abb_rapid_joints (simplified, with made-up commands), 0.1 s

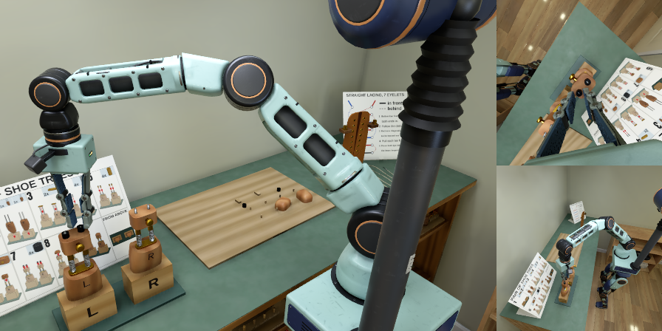R joints -27 46 37 59 -26 83 -84, 466 434 299, -1 0 -100, 61 79 0, 21. Torso joints 438. Base. Camera -309 594 811, 69 -55 -47, -61 -79 3
MoveAbsJ [-26.6,46.1,37.2,58.5,-25.5,82.8,-84.3], v10, fine, tool0;
g_MoveTo 20.8;
Set_torso [438.1];
Set_base [0.0,0.0,0.0];

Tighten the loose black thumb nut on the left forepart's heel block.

MoveAbsJ [-24.4,46.9,42.2,59.3,-29.3,83.1,-109.9], v200, fine, tool0;
